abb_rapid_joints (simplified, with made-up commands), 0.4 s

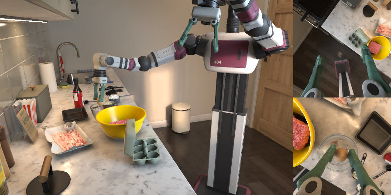R joints 36 58 59 49 -96 2, 469 -588 133, 17 -6 -98, -31 -95 0, 34. L joints 105 9 33 -158 110 -149, 586 -17 436, 38 -11 -92, 8 -99 15, 100. Torso joints 857. Camera 1312 206 512, -82 -48 -32, -49 87 -3
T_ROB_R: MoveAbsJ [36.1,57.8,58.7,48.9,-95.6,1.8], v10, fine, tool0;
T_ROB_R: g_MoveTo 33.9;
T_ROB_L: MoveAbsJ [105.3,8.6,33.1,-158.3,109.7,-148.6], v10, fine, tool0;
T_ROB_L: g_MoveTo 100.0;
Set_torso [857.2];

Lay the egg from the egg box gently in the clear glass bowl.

T_ROB_R: MoveAbsJ [35.3,54.5,53.2,46.8,-89.9,-1.1], v150, fine, tool0;
T_ROB_R: g_MoveTo 31.3;
T_ROB_L: MoveAbsJ [105.3,8.5,33.0,-158.3,109.6,-148.6], v10, fine, tool0;
